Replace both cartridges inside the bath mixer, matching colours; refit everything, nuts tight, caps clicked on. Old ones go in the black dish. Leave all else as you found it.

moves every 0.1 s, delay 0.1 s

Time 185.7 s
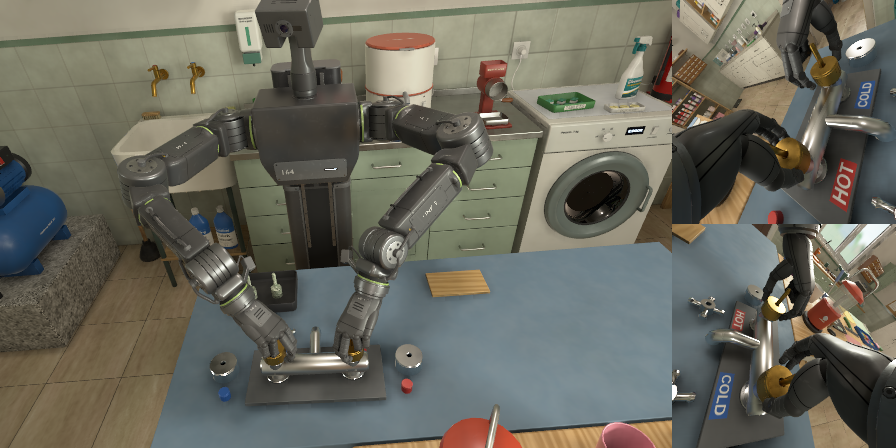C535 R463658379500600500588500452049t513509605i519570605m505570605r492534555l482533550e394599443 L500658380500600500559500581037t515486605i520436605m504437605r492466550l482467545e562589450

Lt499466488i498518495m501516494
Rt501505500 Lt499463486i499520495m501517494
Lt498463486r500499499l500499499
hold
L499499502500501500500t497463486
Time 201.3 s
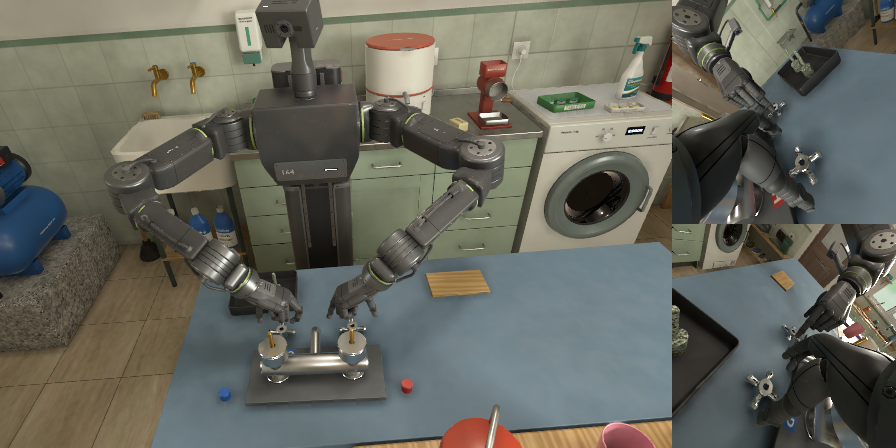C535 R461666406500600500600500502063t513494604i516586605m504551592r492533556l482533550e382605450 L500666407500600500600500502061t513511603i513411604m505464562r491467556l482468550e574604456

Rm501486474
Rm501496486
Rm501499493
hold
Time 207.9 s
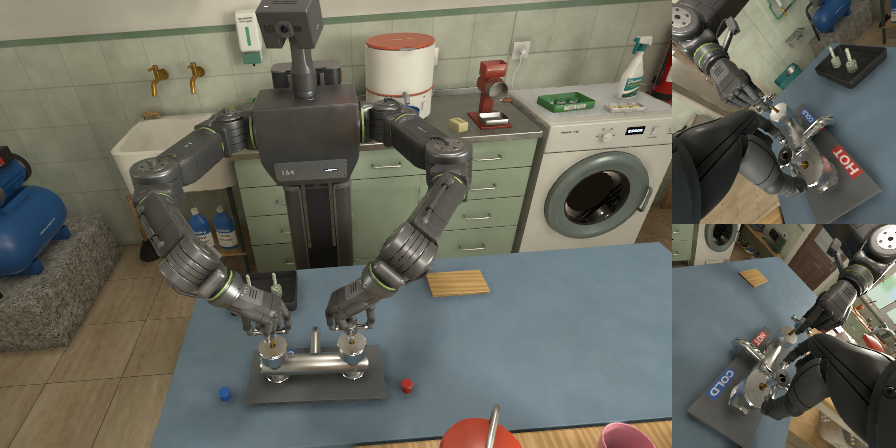C535 R462644379500600500600500502037t513506605i513574606m505538553r492535547l482535543e402598440 L499644380500600500600500502038t512495604i513428605m505462552r492464547l481465543e553597446

hold
R500505502 L500505501
R500510502 L500511501
R500516502 L500517502
R500518501 L500518502
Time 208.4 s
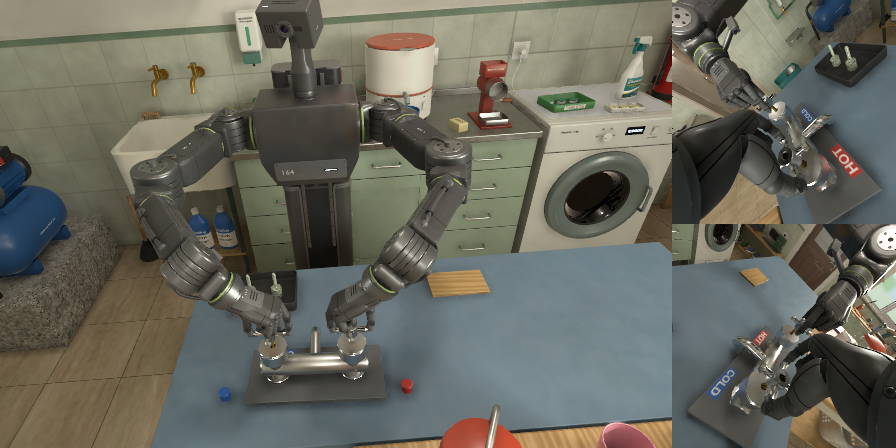C535 R462647379500600500600500502037t513506605i513574606m505538553r492535547l482535543e402600440 L499647380500600500600500502038t512495604i513428605m505462552r492464547l481465543e553599445

R500516501 L500516502
R500511502 L500511502
R500506502
L500502502
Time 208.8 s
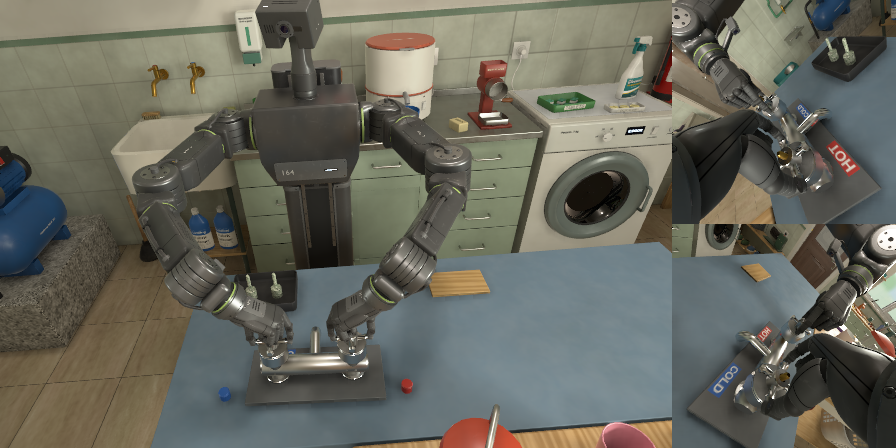C535 R462651379500600500600500502037t513506605i513574606m505538553r492535547l482535543e402602440 L499651380500600500600500502038t512495604i513428605m505462552r492464547l481465543e553602445

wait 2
R500500501t500508500i500492500r500501500 L500501501t500492500i501508500
Rt500499500i500499500r500500499 Lt500501500i500501500
Ri500501500r500499500 Li500499500
R499498502t500499500i500502500r500499500 L500498502t500501500i500498500
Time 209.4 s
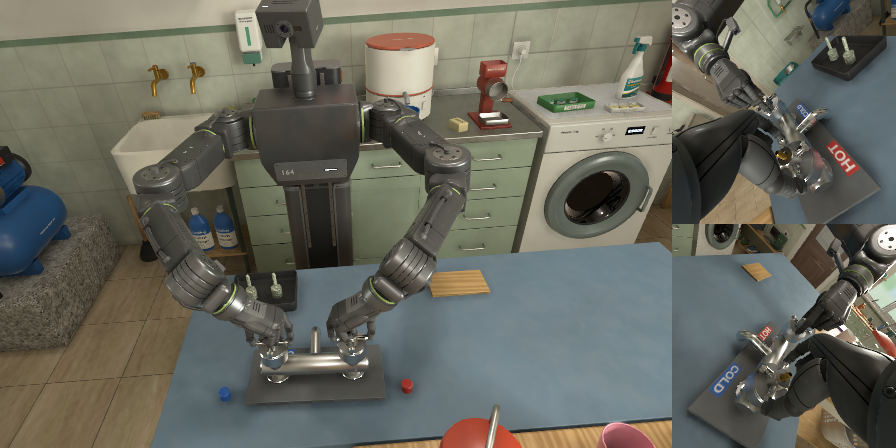C535 R462652379500600500600500502038t513505605i513574605m505538553r492535547l482535543e403603440 L499652380500600500600500502039t512496604i513427605m505462552r492464547l481465543e553602445

R499491502t500499500i500502500 L500491502t500501500i500498500
R499482501500502500500t500498500i500503500r500501500 L501481501500498500500t500502500i500497500
R495469500500510500500t500498500e492481503 L506469499500490500500t500504500i500496500m500501504r500500501l501501502
R489462497500518500500t500498500m500499502r500500501l500500501 L512462497500482501500t500502500i500496500m500502506r500502505l500501502
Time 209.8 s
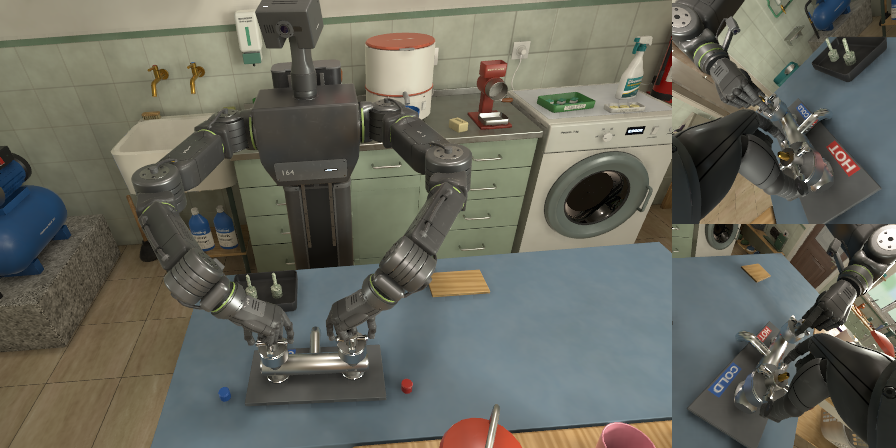C535 R462649379500600500600500501042t513503605i513578605m505538553r492535547l482535543e402600441 L500649380500600500600500503043t512499604i513424605m505462552r492464547l481465543e554600446

R476470493500525500500t500498500m500499505l500499503 L525470492500475501500m500501507r500501504l500502504e523481510
R465488488500527500500t500498500m500499506r500499505 L536488488500473500500m500500505e524489512
R456514484500528500500m500500505r500499504l500499504 L545514484500472500500m500499504r500500502l500500501e523502510
R453534482500527500500m500500504 L547534482500473500500l501500501e520513509
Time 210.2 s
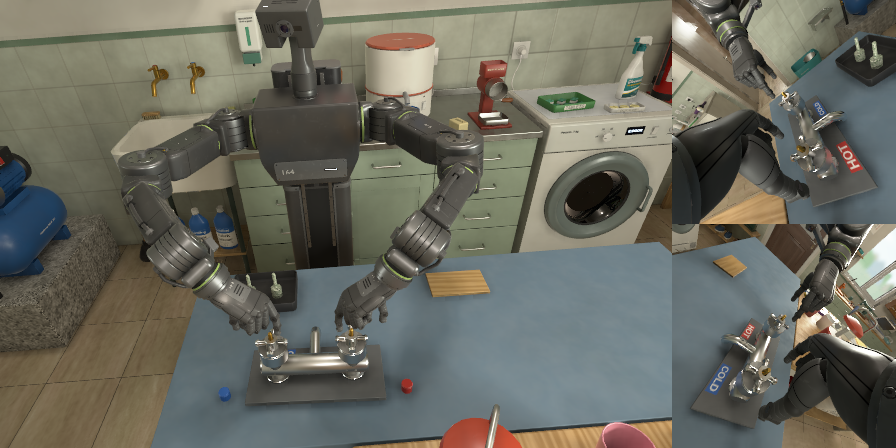C535 R454640376499600500596501474045t513500605i513578605m505536558r492534550l482534546e393595444 L508640377500600500595500530046t512501604i512421605m505464560r492465551l481467547e562595450

R457547484500527500500m500500503r500500502l500500502 L544548483500473500500r500500502l501500501e516518507
R463552487499527500500i500501500l500500501 L538553486500473500500m500500501r500500502
R473549491499528500500m500500501r500500502l500500501 L528549491499472500500l500500501
R482543495499527500500 L518542495499473500500l500500501
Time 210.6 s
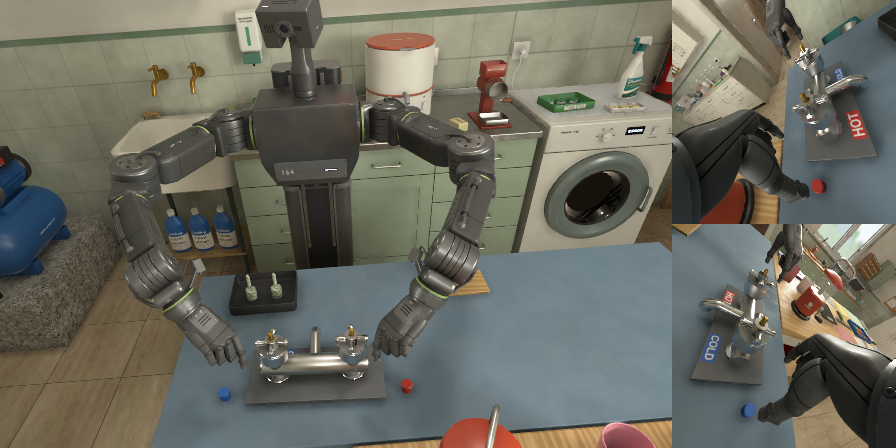C535 R440656370500600501583501445045t513500605i513579605m505536562r492534553l482533548e386600447 L522656371500600501581500558046t512501604i512421605m505463562r492466554l482467548e568601452

R490532498499522500500r500500502l501499502 L510532498499478500500r500500501l500500501
R495521500499516500500 L504521500499484500500l500500501
R498511500499509500500 L502511501499490500500l500500501
Re503498497
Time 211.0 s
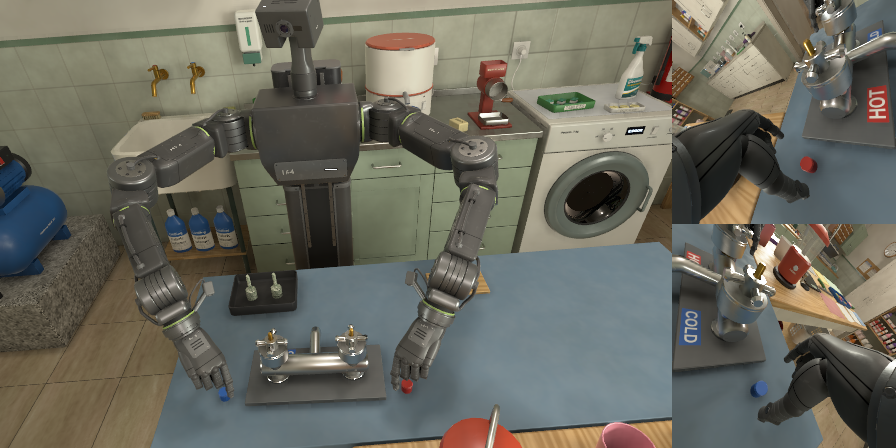C535 R436666368500600500568500426046t513500605i513579605m505536562r492534555l482533550e385602447 L526666370499600500565500576046t512501604i512421605m505463562r492466555l482467549e569602453

R500500501500502500500
hold
R500499502500500500500
hold
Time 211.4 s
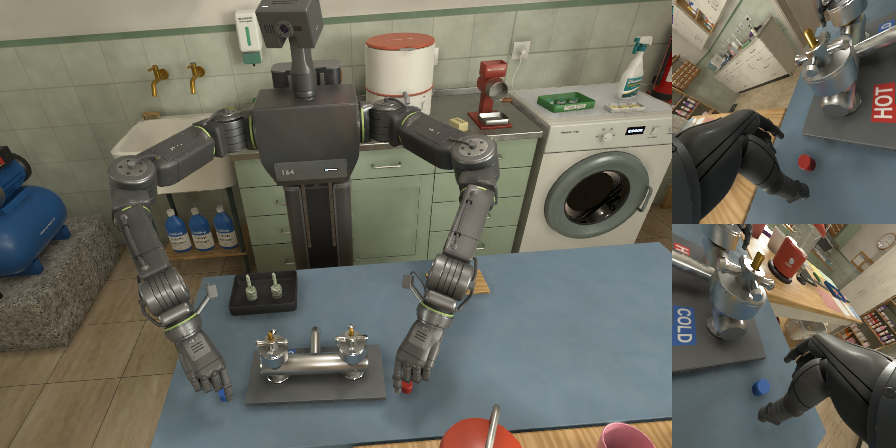C535 R436667368500600500566500424046t513500605i513579605m505536562r492534555l482532550e386601447 L526667370500600500562501578046t512501604i512421605m505463562r492466555l482467550e570602453

hold
hold
R501505502t500504500i500495500 L499506502t500494500i500505500
R502512503 L498512504
R502521503i500496500 L498521504i500505500e494510496
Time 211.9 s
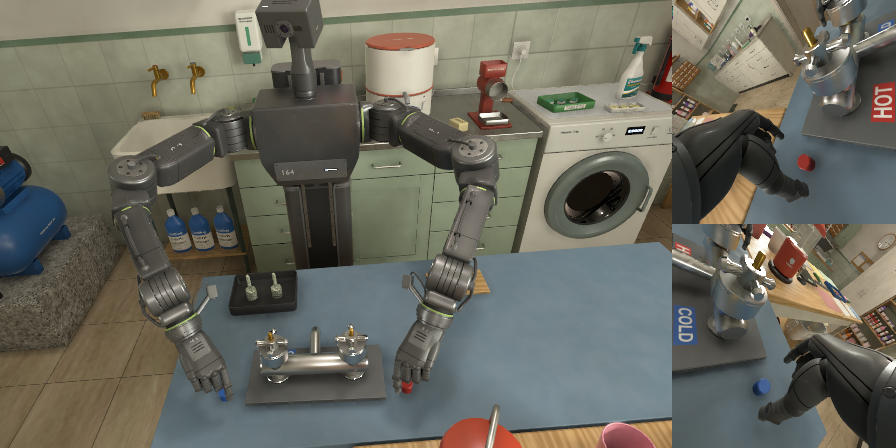C535 R436668368500600500566500425042t513502605i513577605m505536562r492534555l482532550e386601447 L526668370500600500563501578042t512498604i513424605m505463562r492466555l482467550e570602453

R501525503t500503500i500496500 L498525503t500496500i500505500
R500521502i500495500 L499522502t500496500i500505500
R500513502t500503500 L499514501t500496500i500505500
R500506502t500503500i500495500 L500505501500500500500t501496500i500505500
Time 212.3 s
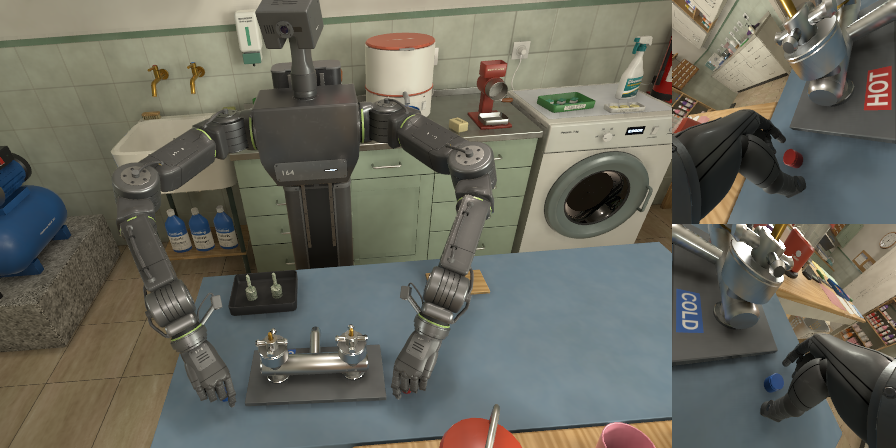C535 R437675369500600500566500425036t513505605i513571605m505536562r492534555l482532550e387605447 L525676371500600500563500578033t512492604i513430605m505463562r492466555l482467550e568605453

R500502502i500495500 L500502502t501496500i500505500
Rt500503500i500495500 Lt500496500i500505500
R500500501t500503500i500495500 Lt500496500i500505500
Rt500503500i500495500 L500500501t500496500i500505500
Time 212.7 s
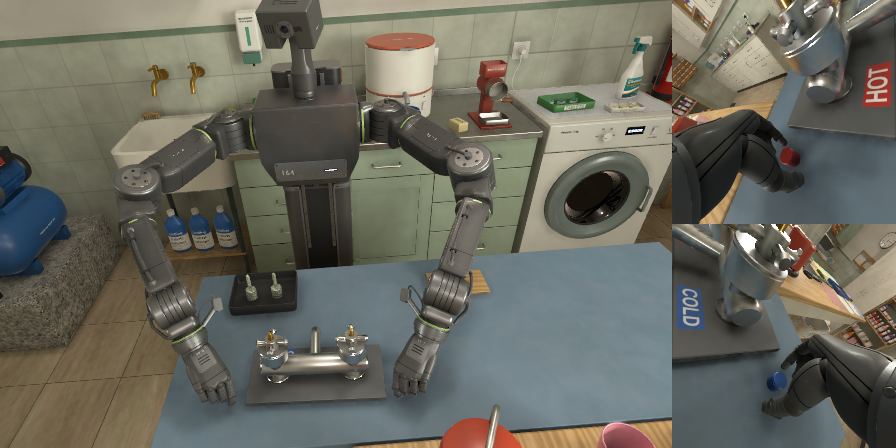C535 R437677369500600500566500425029t513509605i513564605m505536562r492534555l482532550e387606447 L525677371500600500563500578025t513487604i513437605m505463562r492466555l482467550e568606452

R500500501t500504500i500495500 Lt500496500i500505500
Rt500504500i500495500 Lt500496500i500505500
R500500502t500504500i500494500 L500500502t500496500i500505500
R500500502t500505500i500494500 Lt500496500i500506500
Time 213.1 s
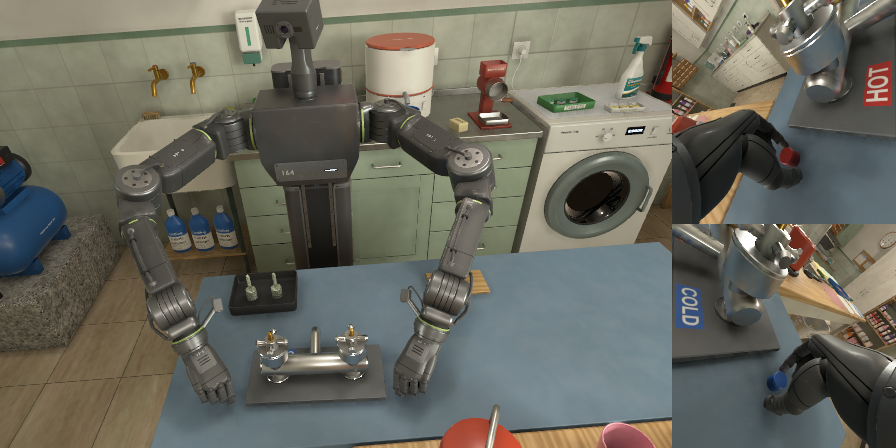C535 R437677369500600500566500425023t513513605i513559606m505536562r492534555l482532550e387606447 L525677371500600500563500578018t513483604i513442606m505463562r492466555l482467550e568607452

Rt500505500i500494500 Lt500496500i500506500
R500500501t499505500i500494500 L500500501t500496500i501506500
R500500501t499505500i500494500 Lt500496500i501506500
Rt500506500i501494500 Lt500499500i500502499
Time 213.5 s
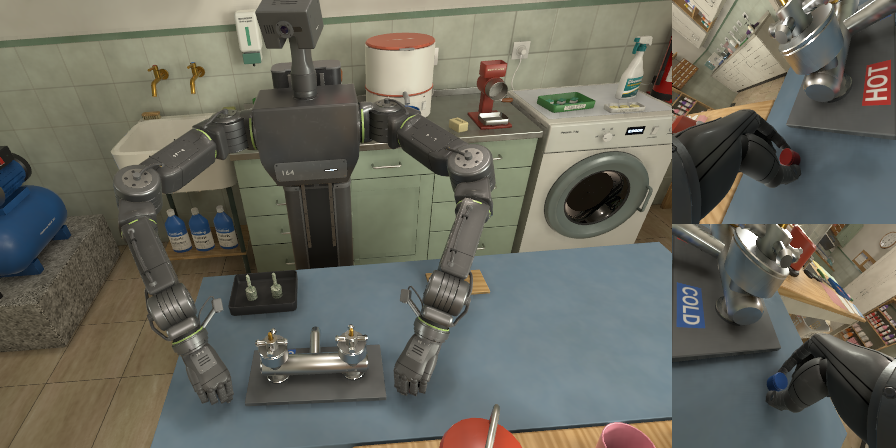C535 R437677369500600500566500425013t512519605i513551606m505536562r492534555l482532550e387607447 L525677371500600500562500578011t513479605i513448606m505463562r492466555l482467550e568607452

R500500501t500503500i501495500 L500500501t500494499i500507498m500500499
Rt501506499i501494498l500500499 Lt501489497i502511496m500500497r500500497l500500498
Rt501511497i502489495m500500498r500500498l500500498 Lt501486496i502513495l501500498
Rt501515496i502486494m500500497 Lm500500497
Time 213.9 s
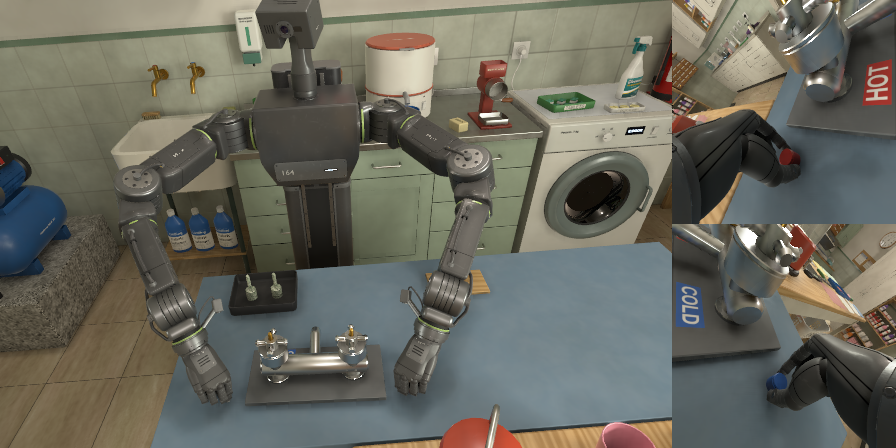C535 R436677369500600500566500425010t512520605i514549606m505536562r492534555l482533549e387607447 L526678371500600500562500578009t513478604i513450605m505463560r492466553l482467548e568607452

Rr500500497l501500498 Lt501486496i502513495m500500497r500500498l501500498
Rt501510497i501492497m500500497l501500498 Lr500500498
Rt501506499i501495499r500500498 Lm500500497r500500498l500500498
R501495502m500500497r500500498l500500498 L500495502
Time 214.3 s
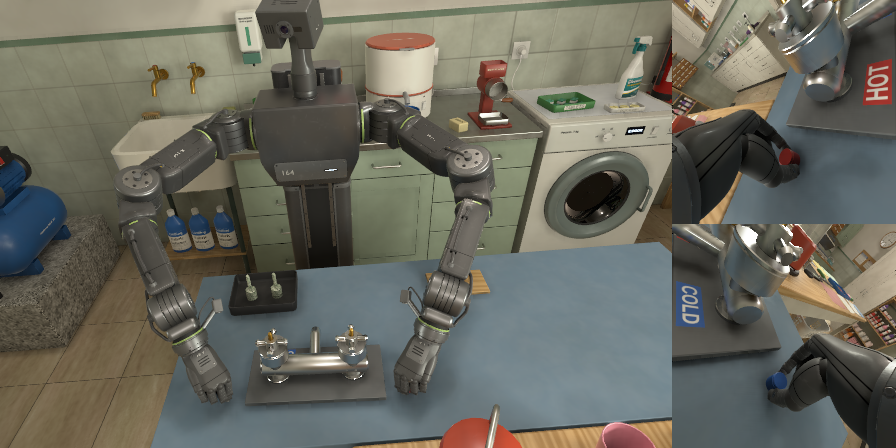C535 R436677369500600500566500425009t512521604i513549605m505537558r492534552l483533547e387607447 L525678371500600500563500578009t512478604i513450605m505463557r492466551l483467546e568607452

R501488502i501494498 L500488502t503486497m500500498r500500498l500500498
R502475502r499501498l500501499 L498475502500501500500m500500498r500500498
R505459503500499500500e497478500 L494459503500502500500
R512445505500498500500e498470502 L488446506500503500500i502513496m500500498r499499498l500499499
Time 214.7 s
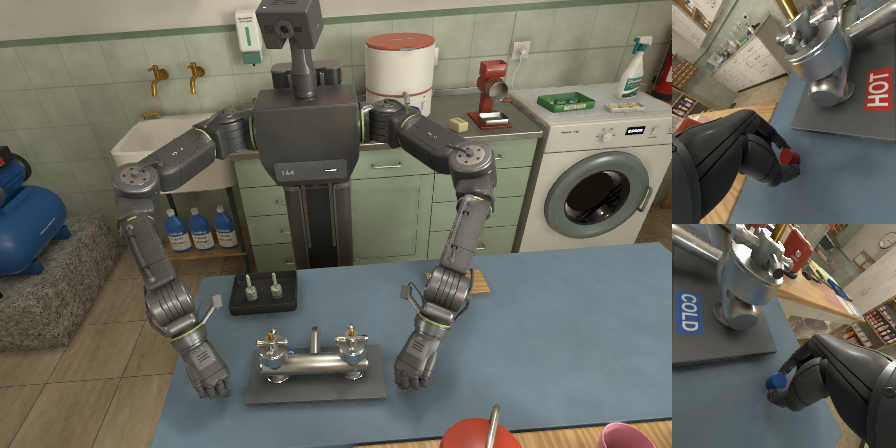C535 R437671369500600500566500425010t512520605i513549605m505537556r492534550l482533545e386603447 L525671371500600500563500578009t513478604i513450605m505463554r492466549l482467544e569603453

R519438508500497500500e501465501 L481438508500503500500e500464501
R528438512500497500500 L473439512500503500500
R536441514500497500500t501508498i501493498m500501499r500501499l500501499 L465440513500503500500
R541449515500497500500t501510498i501492498m500501498 L459449516500503500500
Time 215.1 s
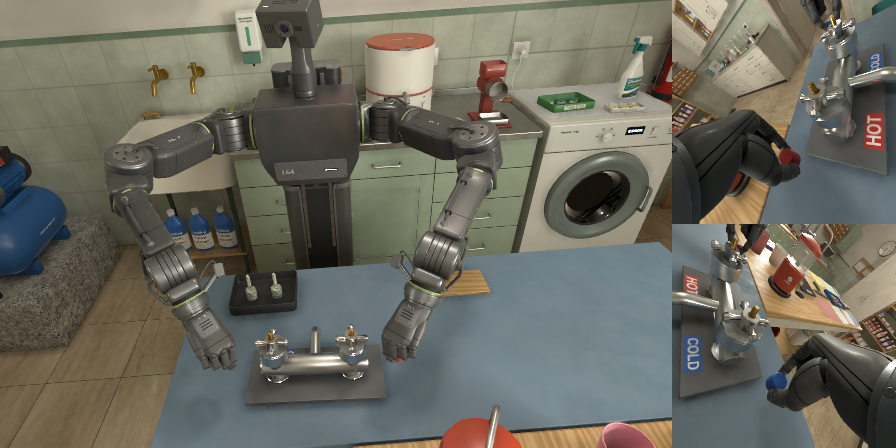C535 R443653371500600500568500427010t512520605i513549605m505537556r491534550l482534545e386594448 L519654373500600500565501576009t513478604i513450606m505463553r491465547l482466543e570594454

R544458516500497500500t502511498i502490497r500501499l500501499 L457457516501503500500
R542470515501497500500t502512497i502488496m500500498r500501498l500500499e519481495 L459470516501503500500
R537483514500496500500t501510497i501490496l500500499e519487494 L464483514500503500500e484485495
R526495510t500508498i501491497 L473495511
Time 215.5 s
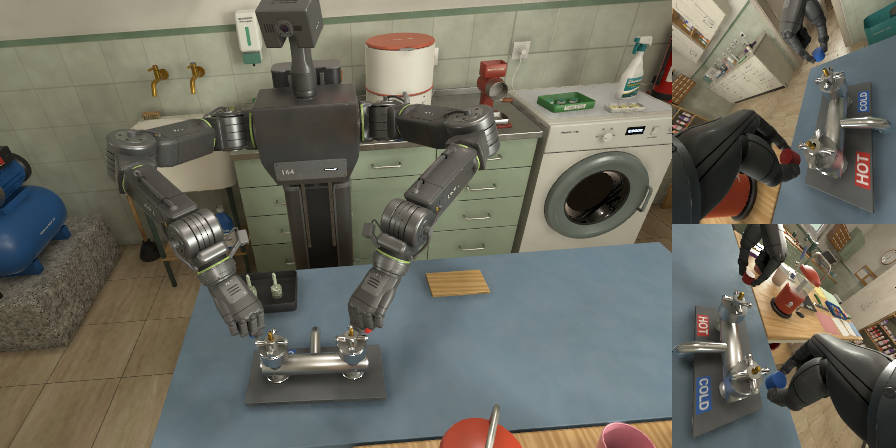C535 R457640376500600500570500429009t513522605i513549606m505538554r492536548l482535544e390585447 L505640378500600500568500573009t513478604i513450606m505463553r491465547l482466543e566585453

R516503507t500505499i501494498 L484503507500502500500
R507505504500499499500i501495498m500500501r500500501 L492505504
R503504502l501500501 L498505502
Rm500500502r500500502
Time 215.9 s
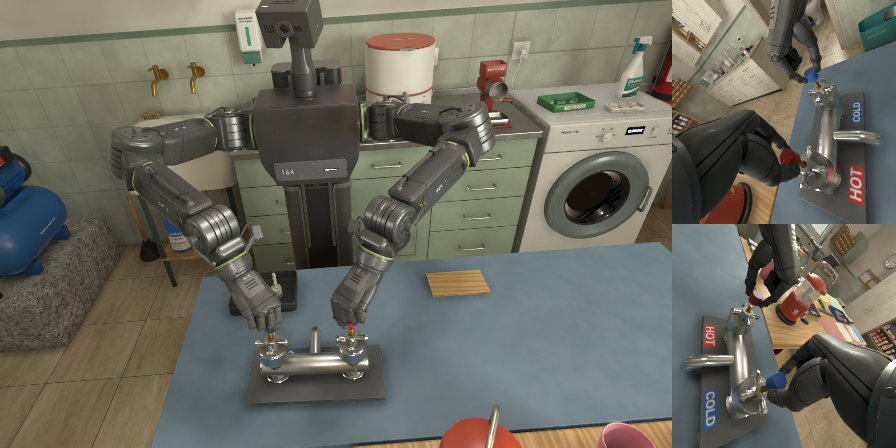C535 R463641378500600500572500431010t513521604i513549605m505538554r492536548l482535544e393584446 L499641379500600500569500572009t513478604i513450606m505463553r491465547l482466543e563583452

R500500501
hold
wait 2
R498502501 L500502501
R497505501 L500504501
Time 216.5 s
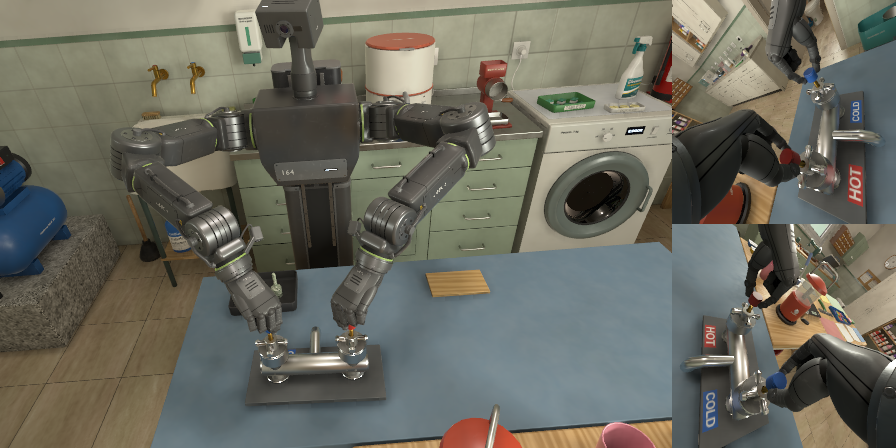C535 R463641378500600500572500431010t513521604i513549605m505538555r492536549l482535544e393584446 L499641379500600500570500572009t513478604i513450606m505463553r491465547l482466543e563583452

R497507501 L500506501
R499507501 L500506501
R500506501 L500506501
R500505501 L500505501
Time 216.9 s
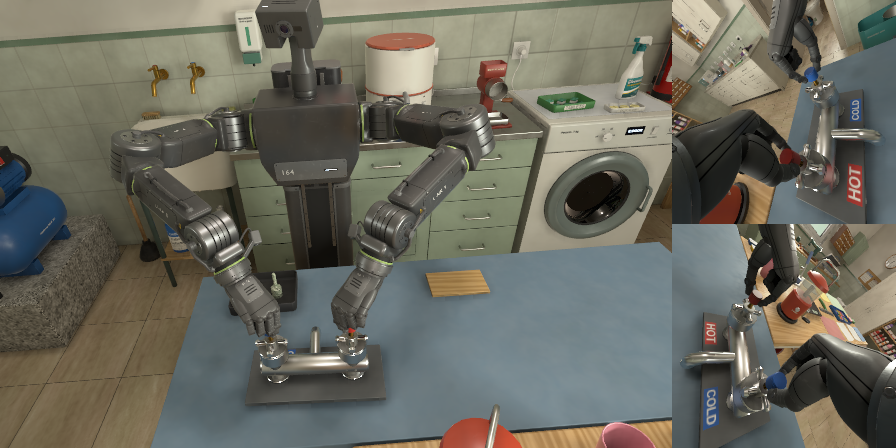C535 R462644378500600500572500431010t513521604i513549605m505538555r492536549l482535544e393585446 L499643379500600500570500572009t513478604i513450606m505463553r491465547l482466543e563584452

hold
Lt504486496m500499499r500499499l500499499
hold
hold
